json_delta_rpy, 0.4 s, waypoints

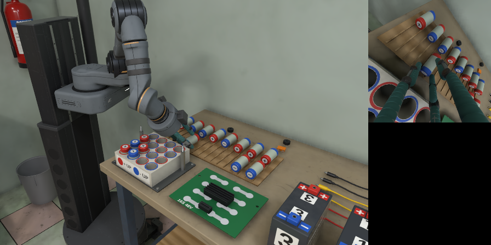R 499 -46 31, 22 62 -76, 25 71 65, 47. Base. Camera 816 -867 563, -33 82 -46, 93 37 0

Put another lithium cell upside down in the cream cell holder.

{"arm": {"position": {"x": -0.1, "y": 0.1, "z": -1.6}, "grip": 0.22}, "base": {"forward": 0.0, "left": 0.1, "turn_left": 0.0}}
